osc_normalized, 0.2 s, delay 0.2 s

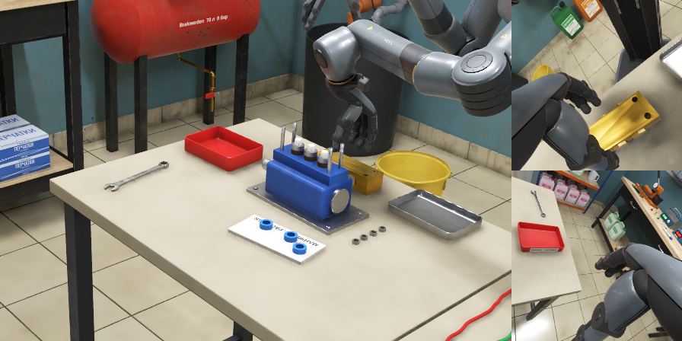R 480 -174 263, 0 0 -100, 100 0 0, 96, tips 17 -13 122, 29 106 123, 6 107 125, -18 107 121. L 442 94 82, 16 14 -98, 71 67 21, 70, tips 17 -4 123, 28 -90 124, 6 -90 124, -16 -90 121. Base. Camera 634 1745 787, 0 -90 -43, -100 -3 5

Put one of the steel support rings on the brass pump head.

[0.000, 0.000, 0.000, 0.000, 0.000, 0.000, -1.00, 0.000, 0.000, 0.000, 0.000, 0.000, 0.000, 0.000, 0.000, 0.000, 0.000, 0.000, 0.000, 0.005, 0.002, 0.002, 0.000, 0.000, 0.000, -0.45, 0.000, 0.000, 0.000, 0.000, 0.000, 0.000, 0.000, 0.000, 0.000, 0.000, 0.000, 0.000, 0.000, 0.000, 0.000]
